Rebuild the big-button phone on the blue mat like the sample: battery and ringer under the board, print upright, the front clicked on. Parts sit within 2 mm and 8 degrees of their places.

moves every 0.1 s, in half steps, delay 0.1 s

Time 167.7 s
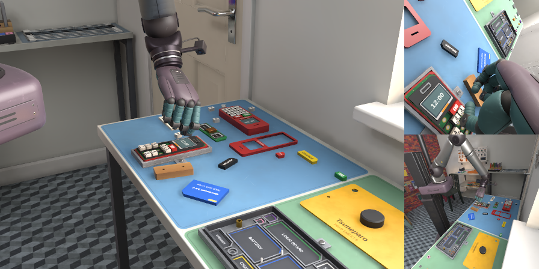C525 R491600465479597491566508425007t518531606i518563608m506543574r490540566l479539560e475475438

R649498453523408489500
R643498451521406489500
R632496447518406486500
R616498441516408485500
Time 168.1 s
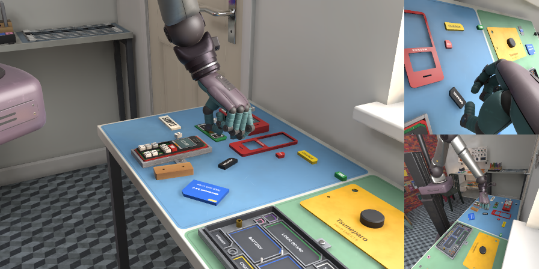C525 R516600458487599495594511467007t518531606i518563608m506543574r490540566l479539560e477470425

R611498440513410487500e527510395
R616500445511414488500e538530380
R627500448509428490500e540544392
R635500449506448491500
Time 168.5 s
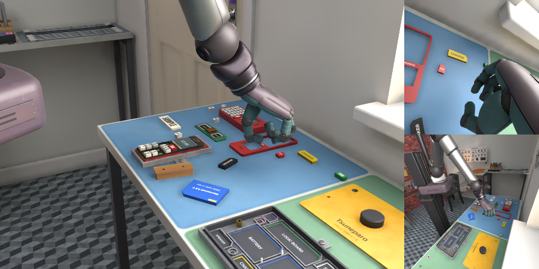C525 R535600449496600498599504517007t518531606i518563608m506543574r490540566l479539560e481471410

R631502457503470495500
R617506464
R593514479
R568528491
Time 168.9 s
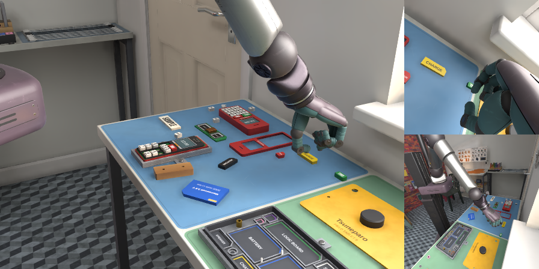C525 R557601441499600500592501539007t518531606i518563608m506543574r490540566l479539560e486478405

R543532502
R523528505
R509518504
hold
